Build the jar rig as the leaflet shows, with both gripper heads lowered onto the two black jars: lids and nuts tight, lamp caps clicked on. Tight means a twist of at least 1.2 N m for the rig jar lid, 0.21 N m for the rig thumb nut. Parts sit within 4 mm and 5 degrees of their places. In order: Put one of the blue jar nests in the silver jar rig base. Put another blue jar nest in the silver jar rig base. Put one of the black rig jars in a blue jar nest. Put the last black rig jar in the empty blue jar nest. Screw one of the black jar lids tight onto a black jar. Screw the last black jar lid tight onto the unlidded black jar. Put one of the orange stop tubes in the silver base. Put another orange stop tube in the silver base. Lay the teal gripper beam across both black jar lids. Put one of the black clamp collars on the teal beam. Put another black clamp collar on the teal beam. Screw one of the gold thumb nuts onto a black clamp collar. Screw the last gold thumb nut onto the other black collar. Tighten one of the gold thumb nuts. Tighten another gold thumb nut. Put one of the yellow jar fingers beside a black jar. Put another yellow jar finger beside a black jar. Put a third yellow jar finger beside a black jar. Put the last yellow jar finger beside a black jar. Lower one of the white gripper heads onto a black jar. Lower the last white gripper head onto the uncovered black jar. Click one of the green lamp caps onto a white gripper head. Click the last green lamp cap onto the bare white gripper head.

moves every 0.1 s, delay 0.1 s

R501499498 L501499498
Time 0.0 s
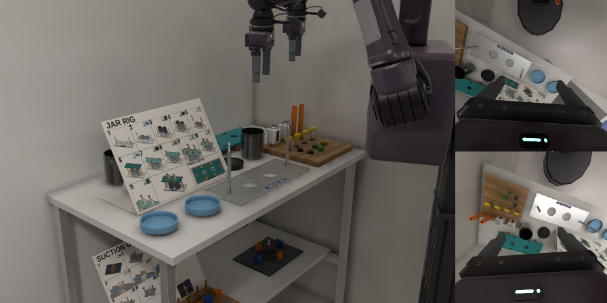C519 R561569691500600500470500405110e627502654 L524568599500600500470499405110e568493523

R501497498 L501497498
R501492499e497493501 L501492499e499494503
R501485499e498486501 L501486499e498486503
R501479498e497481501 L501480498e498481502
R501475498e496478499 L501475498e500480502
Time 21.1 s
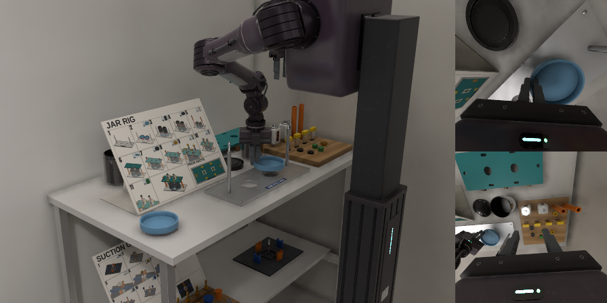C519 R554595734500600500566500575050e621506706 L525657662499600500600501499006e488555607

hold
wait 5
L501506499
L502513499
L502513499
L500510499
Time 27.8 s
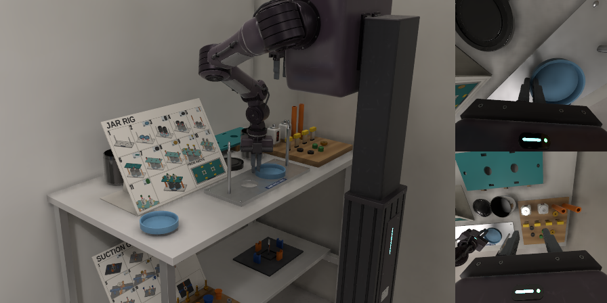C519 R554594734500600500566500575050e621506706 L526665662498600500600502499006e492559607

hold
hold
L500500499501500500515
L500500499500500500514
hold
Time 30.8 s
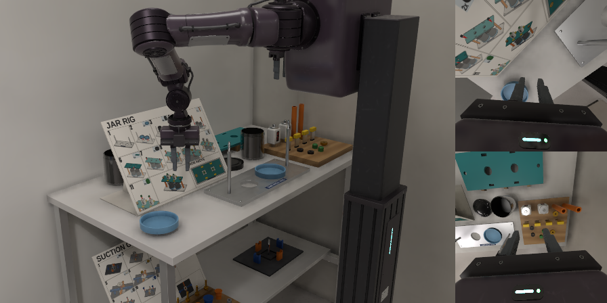C519 R554594734500600500566500575050e621506706 L463638595500600500600500499026e458530533

L466516461
L465517461
L465517461500500501500
L467516462
L474515470
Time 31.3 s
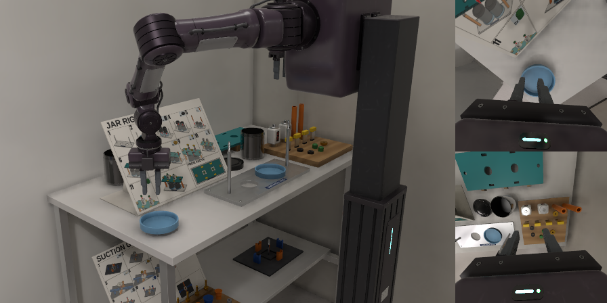C519 R554594734500600500566500575050e621506706 L443648574500600500600500499026e463532518

L485515483
L495512493
L499504498
hold
hold
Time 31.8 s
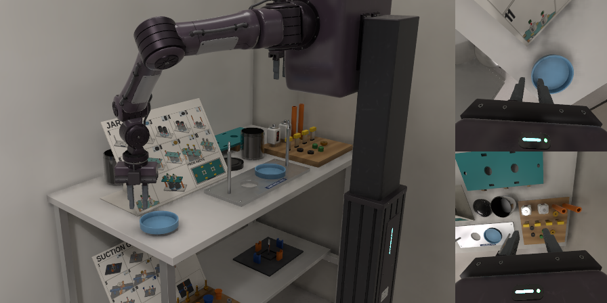C519 R554594734500600500566500575050e621506706 L437654567500600500600500499026e464534517

hold
L501500499
hold
L501503500
L502508500
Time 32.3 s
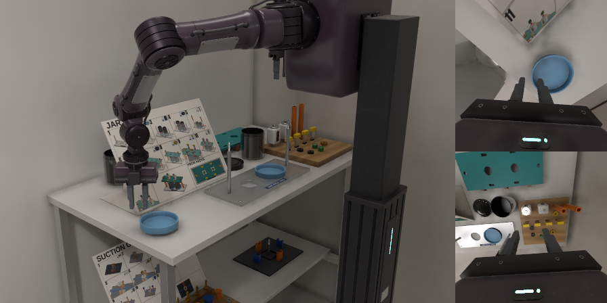C519 R554594734500600500566500575050e621506706 L437654567499600500600501499026e464534517

L502515500
L502523500
L502524500
L501518500
L501510500500500500500
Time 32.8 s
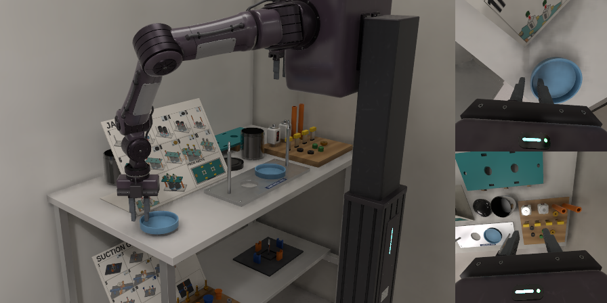C519 R554594734500600500566500575050e621506706 L438664567500600500600500499026e462538522

hold
hold
hold
L500499499500500500474
hold
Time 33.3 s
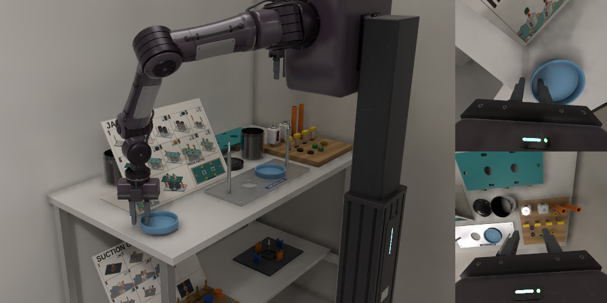C519 R554594734500600500566500575050e621506706 L438666567500600500600500499026e462539524

hold
hold
hold
hold
hold
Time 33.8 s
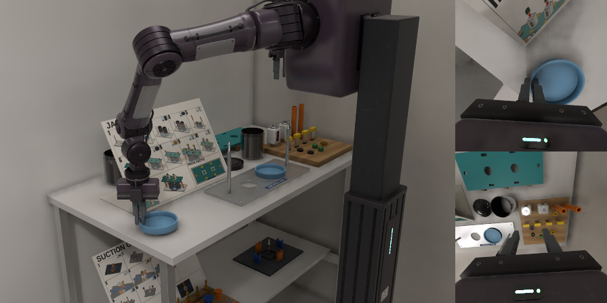C519 R554594734500600500566500575050e621506706 L438666567500600500600500499006e462539524

hold
L501495501
L502488503
L507482513
L514479528
L519477540
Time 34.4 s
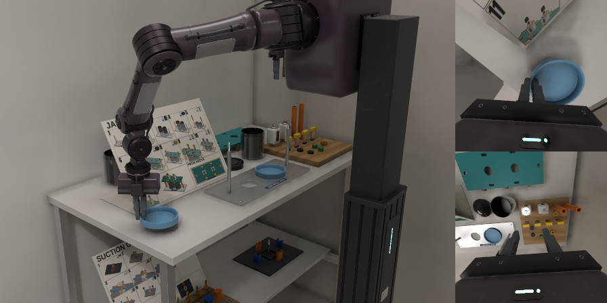C519 R554594734500600500566500575050e621506706 L439662570500600500600500499005e462538523

L521477545
L521478546
L521479545
L521479544
L521478545
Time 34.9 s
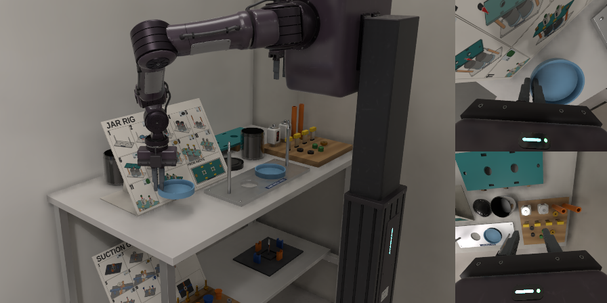C519 R554595734500600500566500575050e621506706 L450650594499600500600501499005e458536533

L522478545e494494539
L521478544
L521479545
L523480544
L528486541
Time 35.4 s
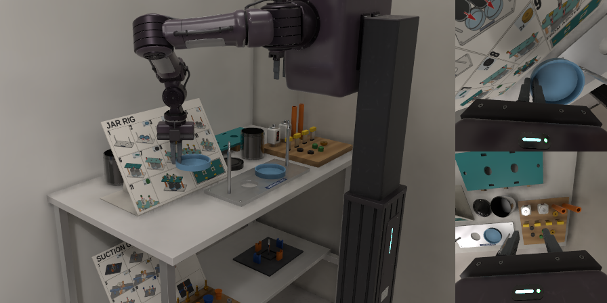C519 R554594734500600500566500575050e621506706 L462638619499600500600501499005e456534553

L534494538
L540504530
L544514521501500499500
L545523512
L544528504
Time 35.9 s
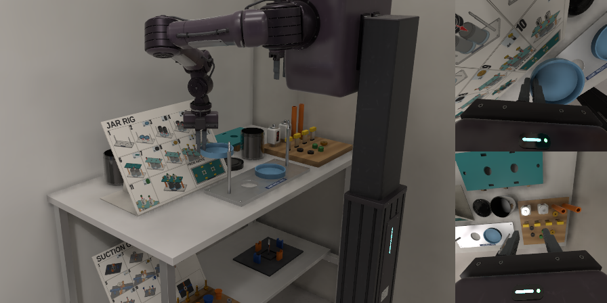C519 R554595734500600500566500575050e621506706 L481638638500600500600500499005e460538574

L543530501
L542530500
L534526500500500500500
L519521499
L507513499e506506507
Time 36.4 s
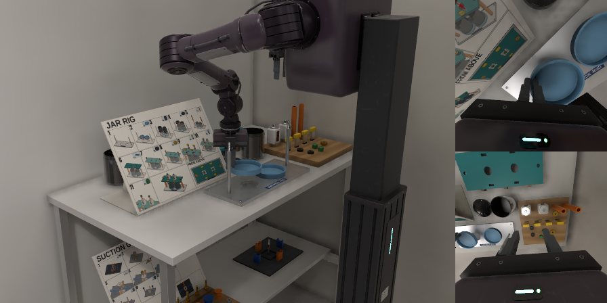C519 R554594734500600500566500575050e621506706 L503653640500600500600500499006e468550585

L501505498
hold
hold
hold
hold
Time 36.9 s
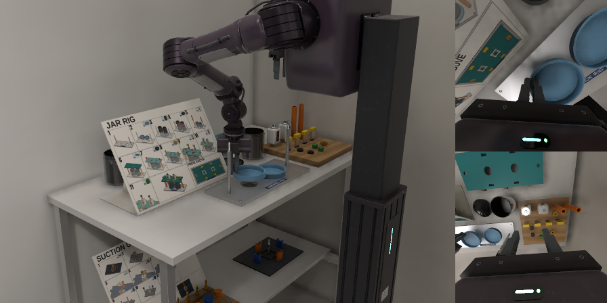C519 R554595734500600500566500575050e621506706 L506658640500600500600500499005e469552586

hold
hold
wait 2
L500506498
L501513498
L501513498
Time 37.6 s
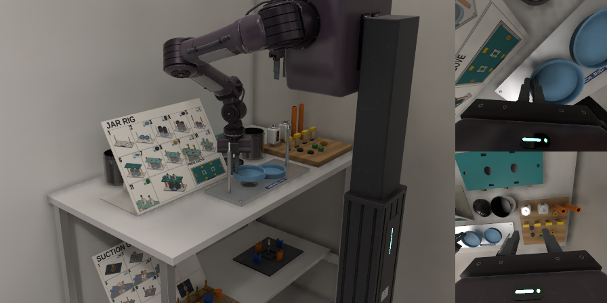C519 R554595734500600500566500575050e621506706 L506658640500600500600500499005e469552586

L500510499
L500509499
L500507498
L500504499
hold
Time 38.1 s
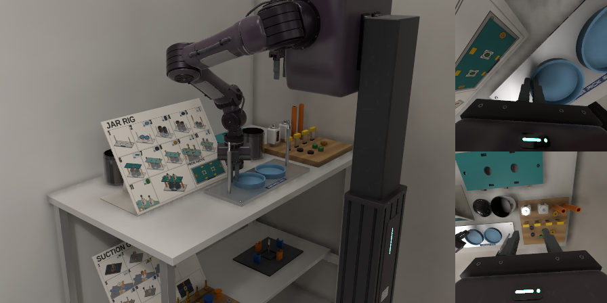C519 R554594734500600500566500575050e621506706 L506665639500600500600500499005e471556587

hold
L500500499500500500514
hold
hold
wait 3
R498502497500500500540 L501495499
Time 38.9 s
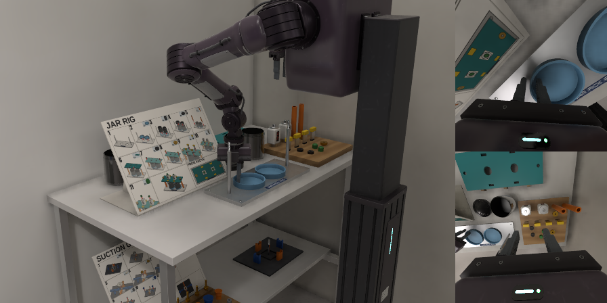C519 R554595734500600500566500575050e621506706 L506665640500600500600500499019e471556587

R494507494500500500540 L501487499
R487515489500500500540 L497474497500497500500
R479525484500500500540 L492461494500493500500
R474533481501500500540e471515507 L484455491500486500540
R472535480501500500540e471523508 L476456486500478500540
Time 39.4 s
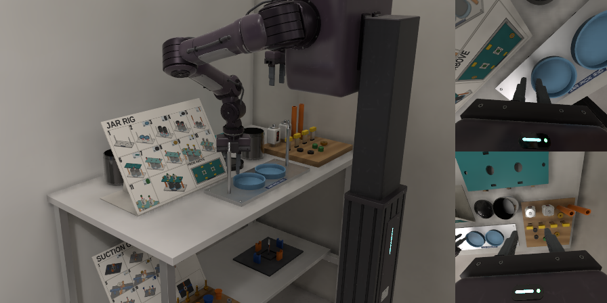C519 R549602730500600500566500575063e615507707 L505654639500600500600500504019e467550584

R471536479500500500533e468524506 L469459482500471500540
R471536479 L466463480500468499540e485475469
R472535480 L464465479500466499540e487471469
R473534481 L462466479500465500540e490470469
R480530485 L461469478499464500540e493471470
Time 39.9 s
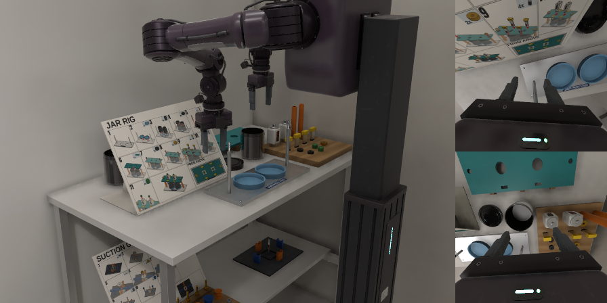C519 R532622720501600500566499575098e597518710 L487632630500600501584500555061e458537567

R489521492e487510499 L460471477499462499534e496472471
R497512497 L459473477499461500500e498476470
R501504499 L459476476499461500500e501477474
L458478476500460500500e503477477
L457478476500460500500e504483477
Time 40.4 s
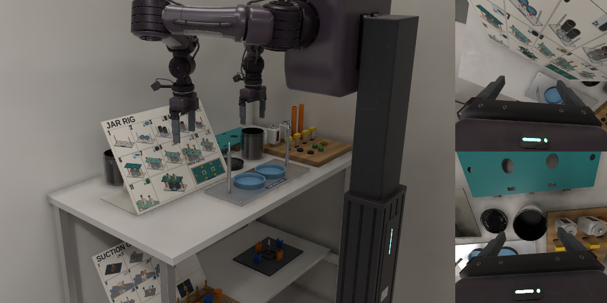C519 R526633716500600500566500575110e589523709 L464617618500600500525500597109e456522549

L456478476500460500500e504486481
L456479476499459500500e503492486
L456479476499459500500e504488489
R501500499 L457479476500460500500e504488493
L457477477500460500500
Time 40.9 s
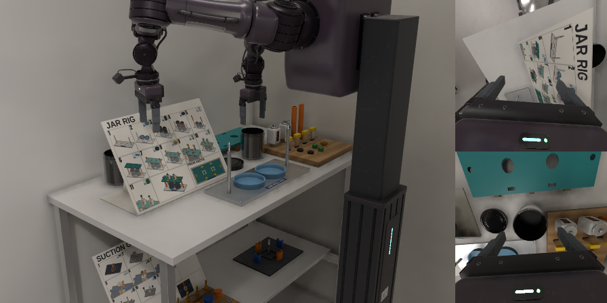C519 R526633716500600500566500575110e589523709 L439605606500600500449500586109e458514537

L459479477499461500500
L466483480499467500500e500493506
L476488486500477501500e501489506
L487492493500487501500e500495506
L497496497
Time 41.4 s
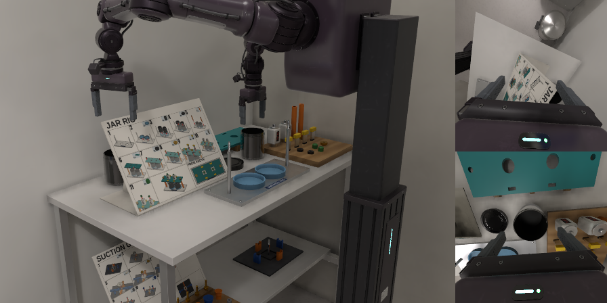C519 R526633716500600500566500575110e589523709 L419595595500600500407500537109e460510535

hold
L501499500
hold
hold
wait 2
R502500501 L503499500
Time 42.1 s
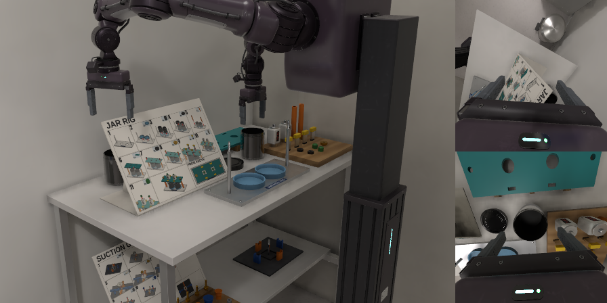C519 R526633716500600500566500575110e589523709 L417595595500600500406500533109e460510535

hold
L502499500
hold
hold
R502505499
R502512499
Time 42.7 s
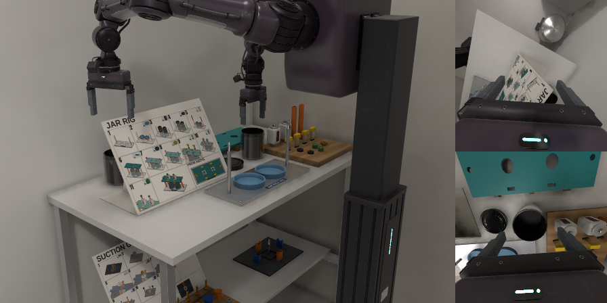C519 R526633716500600500566500575110e589524709 L418595595500600500406500533109e460510535

R501520498
R500525498
R501525499
R501522499
R501518499
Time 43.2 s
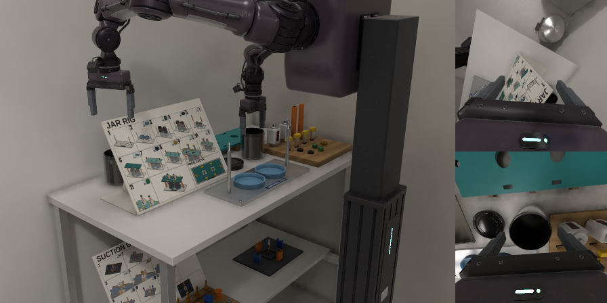C519 R526644716500600500566500575110e586530708 L418595595500600500406500533109e460510535

R502513500
R502506500
hold
hold
R501499499500500501470
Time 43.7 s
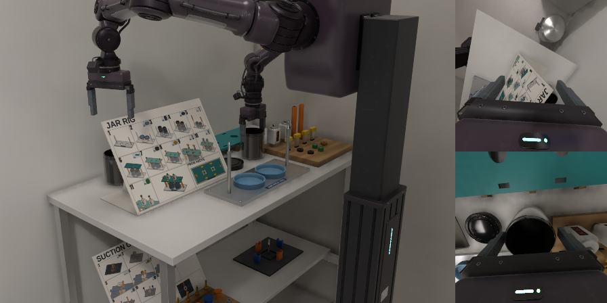C519 R526651716500600500566500575110e584534708 L418595595500600500406500533109e460510535

hold
hold
hold
R501500500
hold
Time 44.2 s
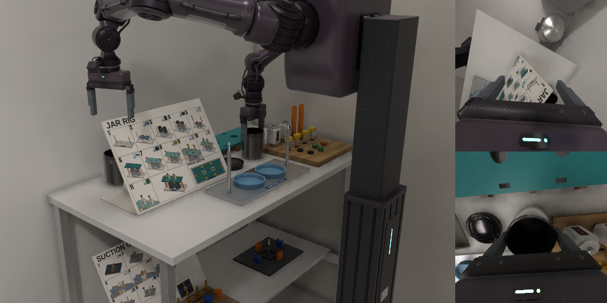C519 R526651716500600500566500575095e585534708 L418595595500600500406500533109e460510535

R501499499
R501493498
R503486494
R507482480
R511482465
R512484456
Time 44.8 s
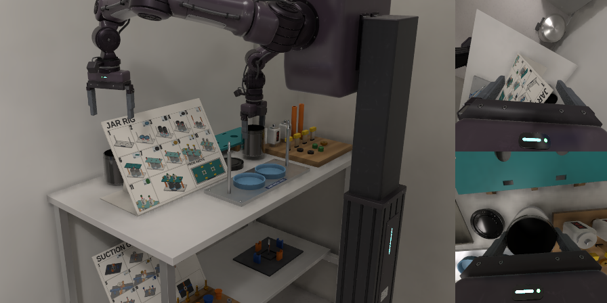C519 R527646712500600500566500575095e588531709 L418595595500600500406500533109e460510535

R512485453
R513487453e499495500
R513489453
R513491452
R513492451
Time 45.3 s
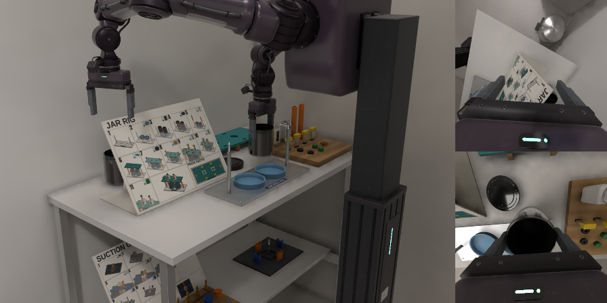C519 R533638686499600501566500575095e591527709 L418594595500600500406500533109e460510535

R513493453
R512495457
R509502471e485504496
R505508487
R502506496
